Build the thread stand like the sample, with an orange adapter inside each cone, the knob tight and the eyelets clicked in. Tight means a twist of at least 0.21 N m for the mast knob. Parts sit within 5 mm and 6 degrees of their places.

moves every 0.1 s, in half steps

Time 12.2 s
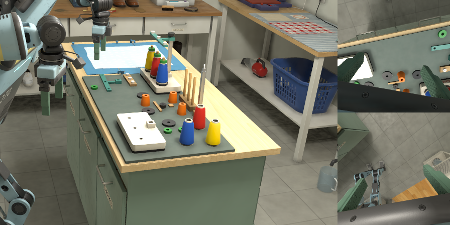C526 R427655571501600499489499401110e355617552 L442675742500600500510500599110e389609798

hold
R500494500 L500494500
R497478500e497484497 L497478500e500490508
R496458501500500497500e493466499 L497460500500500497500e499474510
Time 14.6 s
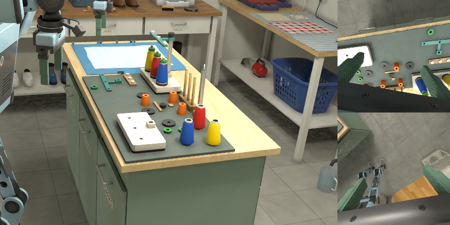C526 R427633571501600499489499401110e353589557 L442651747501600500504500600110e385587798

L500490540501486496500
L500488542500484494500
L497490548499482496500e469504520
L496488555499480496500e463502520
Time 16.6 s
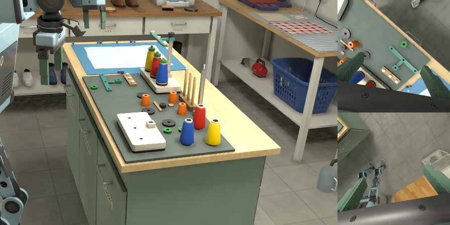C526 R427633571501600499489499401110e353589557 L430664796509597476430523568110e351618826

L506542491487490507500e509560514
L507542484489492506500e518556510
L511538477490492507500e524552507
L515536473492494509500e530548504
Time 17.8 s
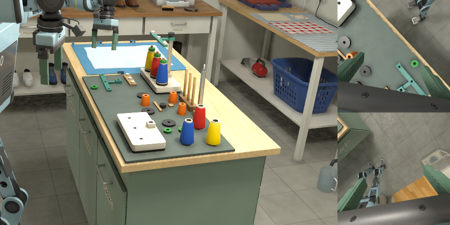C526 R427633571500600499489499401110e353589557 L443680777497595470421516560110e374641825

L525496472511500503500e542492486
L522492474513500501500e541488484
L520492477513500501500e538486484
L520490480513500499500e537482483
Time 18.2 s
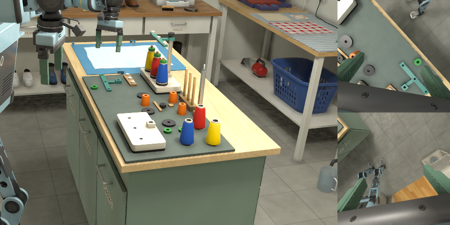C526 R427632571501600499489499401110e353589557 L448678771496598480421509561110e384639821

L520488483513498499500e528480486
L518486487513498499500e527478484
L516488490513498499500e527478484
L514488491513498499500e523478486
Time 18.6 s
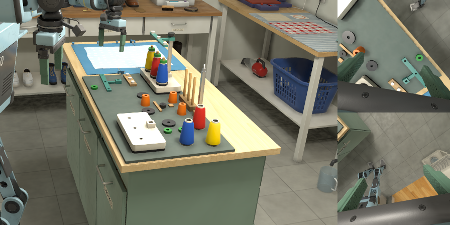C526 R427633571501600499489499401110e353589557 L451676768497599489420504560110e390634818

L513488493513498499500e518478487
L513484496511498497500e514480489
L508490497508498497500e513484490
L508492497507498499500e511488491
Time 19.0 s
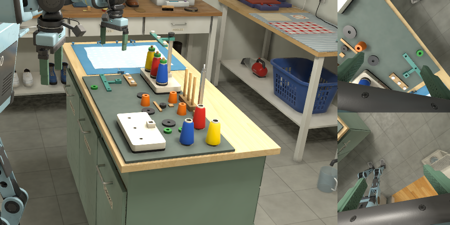C526 R427633571501600499489499401110e353589557 L454673767499600497419501559110e393630815

L507492499507500499500e506486494
L504492499504500499500
hold
hold
L501500501
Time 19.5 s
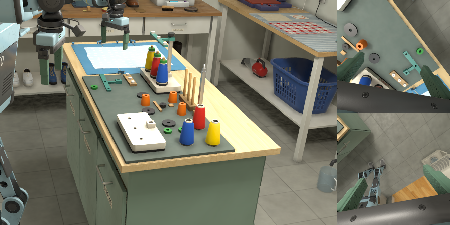C526 R427632571501600499489499401110e353589557 L455672767500600499419500559110e394628814

hold
L500500500
hold
L506506503
L518516510503500500500
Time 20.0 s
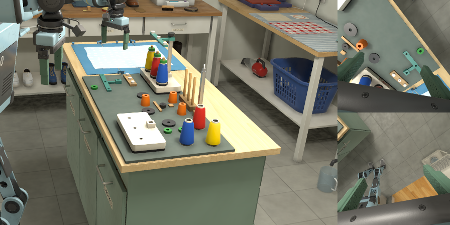C526 R427632571501600499489499401110e353589557 L455672767500600499419500559110e395628814

L531536517
L543564522
L551584528500500500466
L552592529
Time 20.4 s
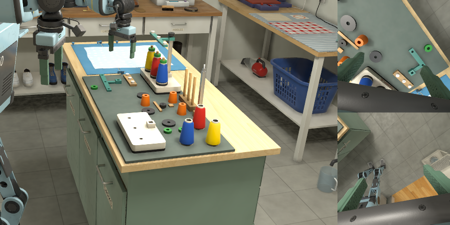C526 R427632571501600499489499401110e353589557 L462682771499600500419499559110e399632812

L551592528
L550592527e530524479
L550594527
L550594527
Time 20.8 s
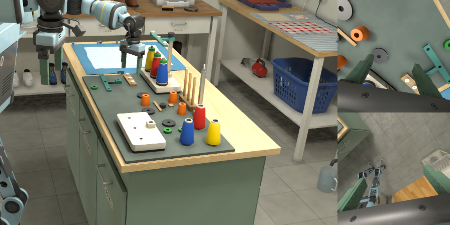C526 R427633571501600499489499401110e353589557 L475705778499600500419499559076e405638807

L547592527
L543588522
L535574518
L523550511501500499500
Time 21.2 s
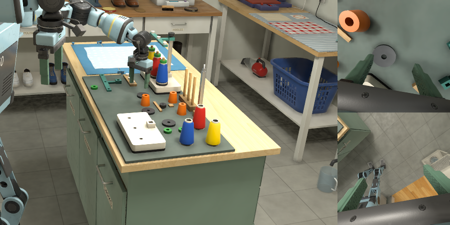C526 R427632571501600499489499401110e353589557 L484723783499600500419499559076e413647799

L511528506
L504512501
hold
hold
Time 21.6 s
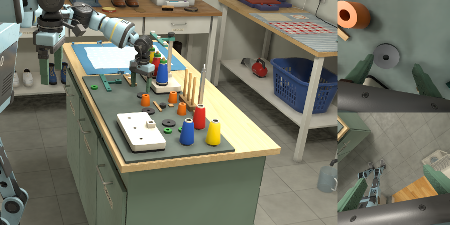C526 R427632571501600499489499401110e353589557 L486727783500600501419499559076e414649797

L506506497
L513516493
L517526489499500499500
L517530489
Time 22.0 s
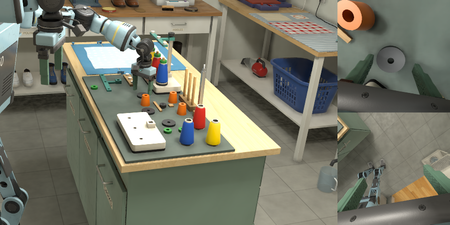C526 R427632571501600499489499401110e353589557 L488730782500600500419500559076e416651794

L510524493
L504516499500500500460
L501508501500500500460
L500504500500500500460
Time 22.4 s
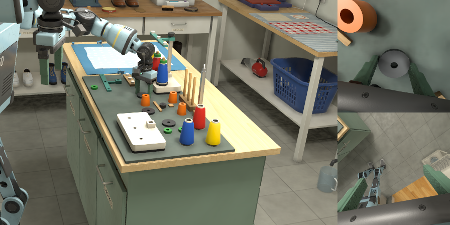C526 R427632571501600499489499401110e353589557 L490734781500600500419500559055e417654791

L500502500500500500460
L500502500500500500490
L499502501500500500490
L499502501500500500490
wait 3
L499480499
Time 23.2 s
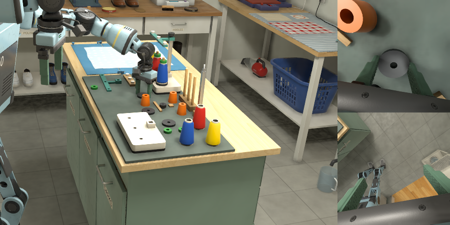C526 R427633571501600499489499401110e353589557 L490734781500600500419500559054e417654791

L497458492
L497432469
L494424443
L491428424e503456500
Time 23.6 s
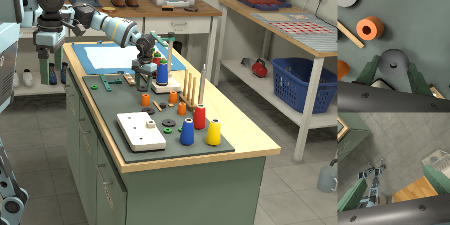C526 R427632571501600499489499401110e353589557 L489722775501600500419500559054e416647794

L488440410e507462490
L487452400e513472482
L485462398e517478474
L487470397500500500500
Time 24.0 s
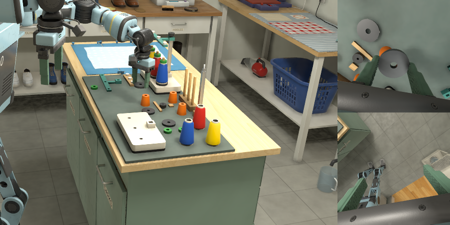C526 R427633571501600499489499401110e353589557 L485711754500600500419500559054e419641790

L487470394
L485474393
L485476393
L485478393
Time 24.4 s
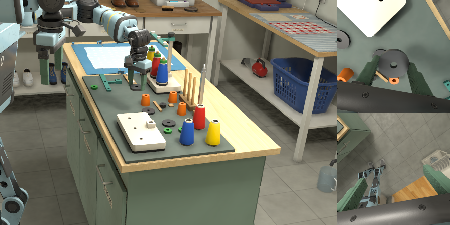C526 R427632571501600499489499401110e353589557 L482705731500600501419500559054e424638781

L487478394
L487482400
L488486410
L491492432e514490455
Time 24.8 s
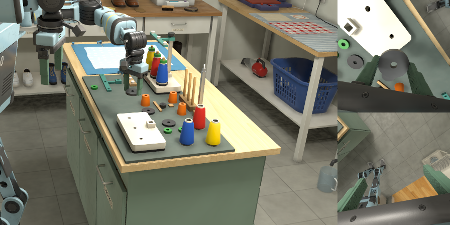C526 R427632571501600499489499401110e353589557 L479701712500600501419500559054e429636767

L494498458e507492470
L498500482
L500500497
hold
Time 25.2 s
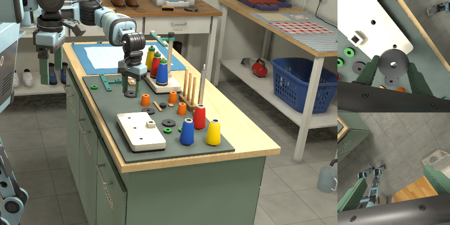C526 R427632571501600499489499401110e353589557 L478700704500600500419500559054e430635763

hold
L500518500
L499540499
L497566500
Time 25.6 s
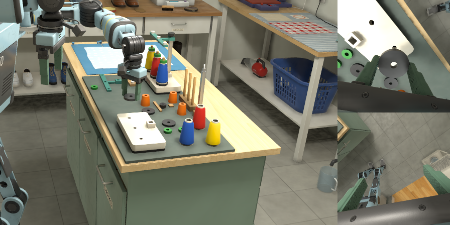C526 R427632571501600499489499401110e353589557 L477705704500600501419500559054e430638763

L497578500
L497580500
L499572499
L500552500499500499500
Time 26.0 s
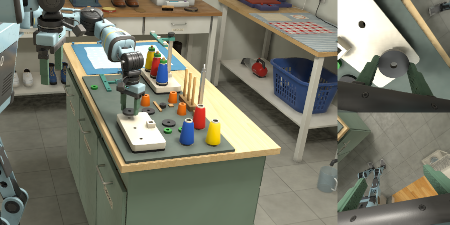C526 R427632571501600499489499401110e353589557 L477720704500600500419500559054e430646761

L500532500499500499519
L499514501500500500500
hold
hold
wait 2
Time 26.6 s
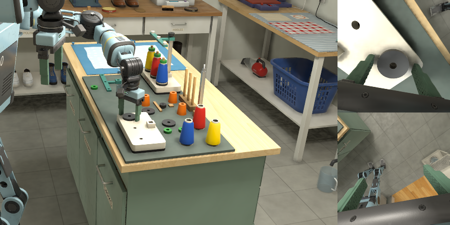C526 R427632571501600499489499401110e353589557 L477726704500600500419500559073e430649761

L503484500
L504472504
L514472528
L526482554
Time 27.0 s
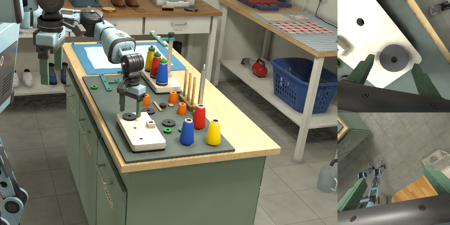C526 R427632571501600499489499401110e353589557 L478721706501600500419500559073e430647763

L539494575
L546504585500500500503
L547512589
L547514586
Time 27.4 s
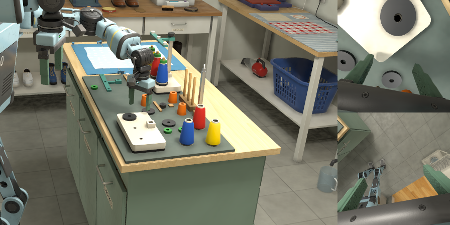C526 R427632571501600499489499401110e353589557 L488721723500600500419500559076e428648769

L543516579
L536518569
L526518548
L516516527
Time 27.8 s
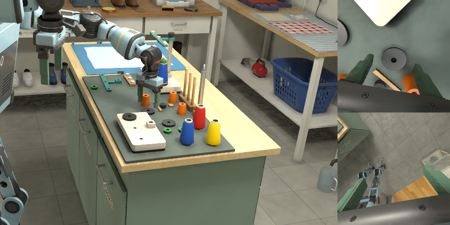C526 R427632571501600499489499401110e353589557 L496725738500600500419500559076e428651769

L507508510
hold
hold
hold
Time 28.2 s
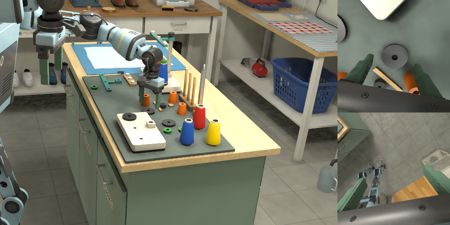C526 R427632571501600499489499401110e353589557 L497726739501600500419501559076e428652768

L497518500
L497536500
L497540500
L499528499500500500460
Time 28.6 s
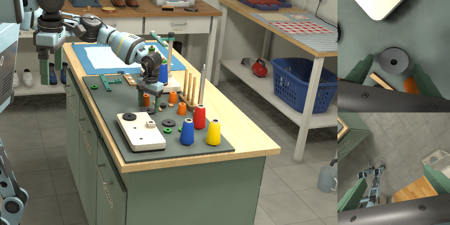C526 R427633571501600499489499401110e353589557 L497732739501600500419500559076e428655767

L500516500500500500460
L500506500500500500460
L500502500500500500460
L500502500500500500490
L500502500500500500490
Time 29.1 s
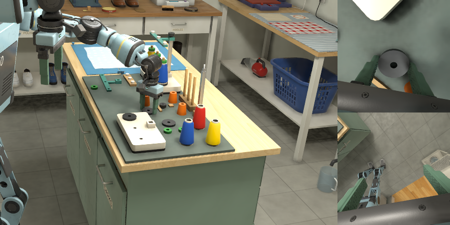C526 R427632571501600499489499401110e353589557 L497734739500600500419500559056e428656766

L500502500500500500490
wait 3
L500478500
L500448500
L501416501
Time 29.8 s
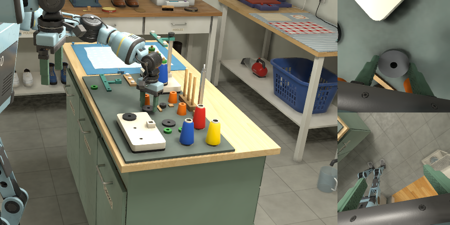C526 R427633571501600499489499401110e353589557 L496731739500600500419500559056e428653768

L500402500e499440524
L500400500e499442518
L500412500499500501500e496454513
L500434500
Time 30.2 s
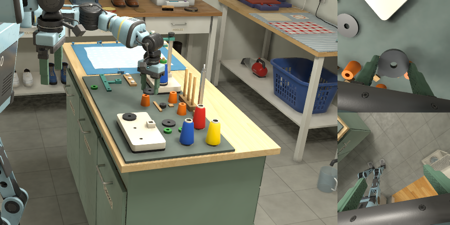C526 R427632571501600499489499401110e353589557 L496708739501600500419501559056e428642773

L500462500
L499484499
hold
hold
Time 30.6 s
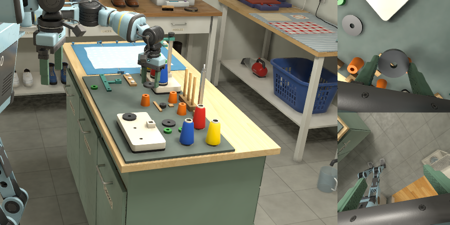C526 R427632571501600499489499401110e353589557 L496703739500600499419501559056e427639773

hold
B503499499
B512495498
B524490495
B536485492
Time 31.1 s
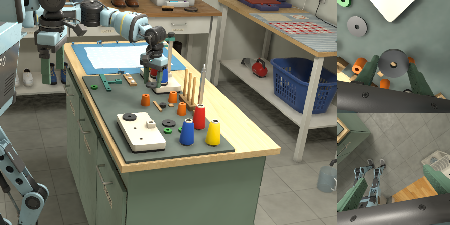C526 R430632569501600499489499401110e356589554 L500702736501600499420501560056e433639770

B546481490
L506502497 B553477489
B556476489
B557476488
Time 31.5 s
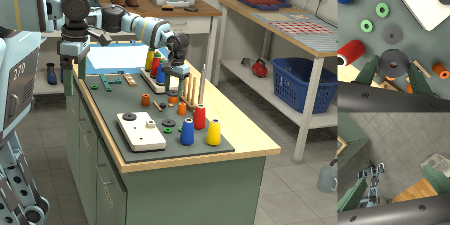C526 R448632553501600499486499401110e373589542 L524703719500600499422501562056e456639755

B554478488
B548480490
B540483492
B529488494
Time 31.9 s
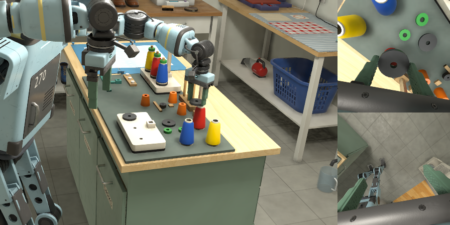C526 R465633538500600499482499402110e389589529 L546704701500600500424500565056e479639740

B517493496
hold
hold
hold
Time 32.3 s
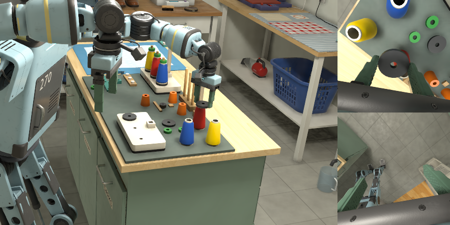C526 R468632536500600499482499402110e392589527 L549703698500600500424500565056e483639737

hold
hold
hold
hold
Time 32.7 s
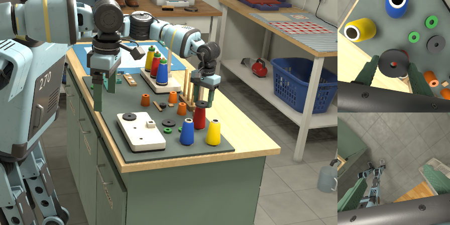C526 R468633536500600499482499402110e392589527 L549703698500600500424500565056e483639737

hold
L482490496
L462482490
L432478483500498500500
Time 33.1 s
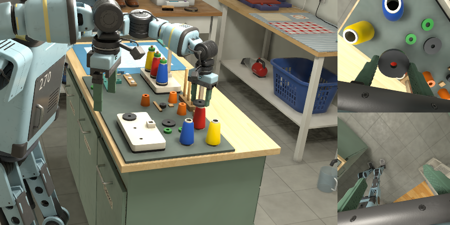C526 R467632536501600499482499402110e392589527 L545701697501600500424501565056e482637741

L407484478
L394490474500496500500
L390494472500494500500
L391496471
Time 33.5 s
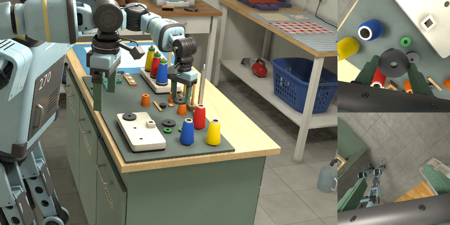C526 R467632536501600499482499402110e392589527 L523699692502600500422501563056e477634753

L392498472500496503500e483488528
L391502474500494503500e487488521
L391502474500494500500
L397504474500496500500
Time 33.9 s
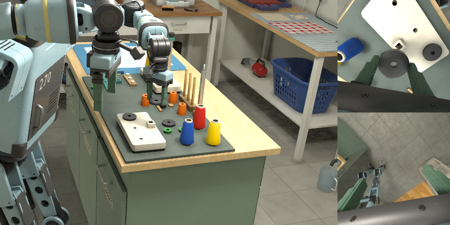C526 R467633536500600499482499402110e392589527 L500699686501600500420501560056e474632758

R500500500 L409504475
L432508481500498503500
L458508489
L482506496
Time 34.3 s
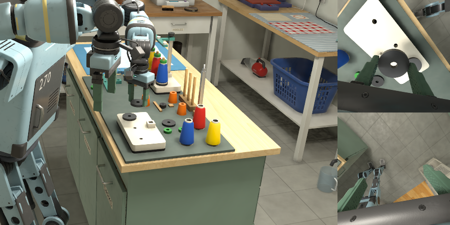C526 R467633536501600499482499402110e392589527 L484700683501600500419501559056e474633758

hold
hold
hold
L499518499
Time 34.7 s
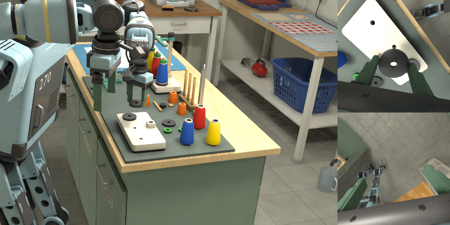C526 R467633536501600499482499402110e392589527 L484701683501600500419501559056e474633758

L499542499
L500566500e506526491
L500578500e507532490
L500580500e507538487
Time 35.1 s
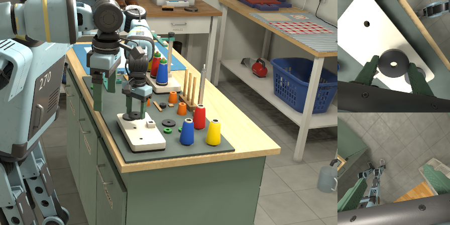C526 R467632536501600499482499402110e392589527 L484713682500600500419500559056e475639756

L497576500
L500552500
L499530501500500500517
L500512500
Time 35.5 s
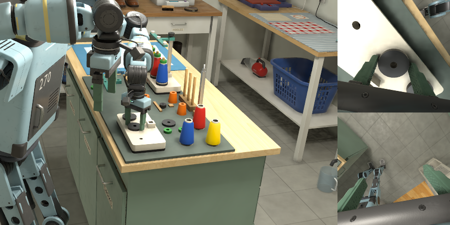C526 R467632536501600499482499402110e392589527 L483726683500600500419500559067e476645755

hold
hold
hold
hold
L501482501
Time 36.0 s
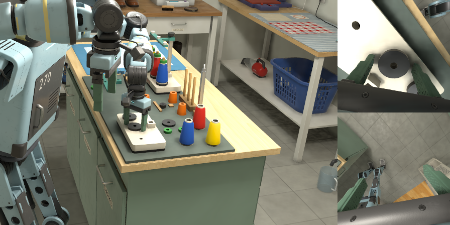C526 R467633536501600499482499402110e392589527 L484726682500600500419500559073e476645755

L506464506500498500500
L526456522500490500500
L547464544500480500500
L557478553500470500500
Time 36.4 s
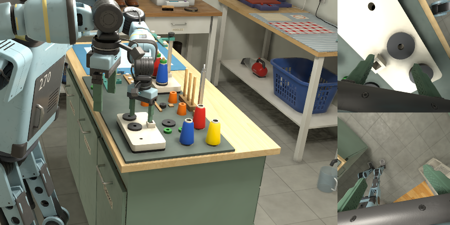C526 R467633535501600499482499402110e392589527 L489718687500600500415500553073e473641760

L557492551500466500503
L550502544500464500500e487494518
L544506541500462500500
L541506538500464500500
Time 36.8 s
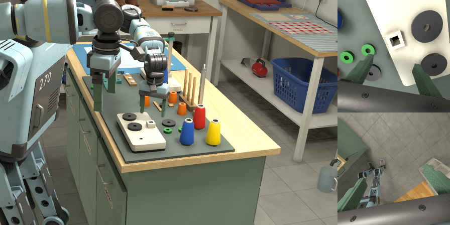C526 R467633536501600499482499402110e392589527 L500717697500600500404500528076e470640765

L541508538500464500500
L543510539500464500500
L547514544500464500500
L551522548501466499500
